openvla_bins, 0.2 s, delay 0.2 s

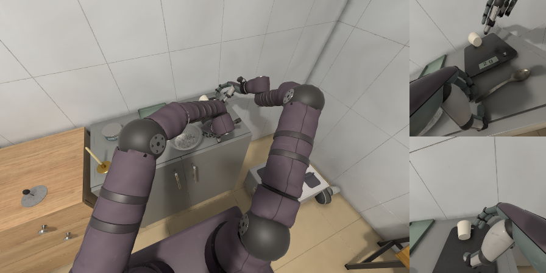R 77 -218 960, -73 52 44, -16 -76 62, 67, tips 15 1 140, 24 83 141, 6 83 141, -9 32 70, -22 32 62. L 53 4 898, 12 57 81, 53 66 -54, 13, tips 15 -21 121, 16 -63 122, 6 -35 80, -9 -32 70, -22 -31 62. Camera 692, 0 -63 -77

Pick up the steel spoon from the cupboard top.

128 128 128 128 128 128 149 128 128 128 128 128 128 128 128 128 128 128 128 128 128 128 128 128 128 128 128 128 9 128 128 128 129 131 128 128 128 128 128 128 128 128 128 128
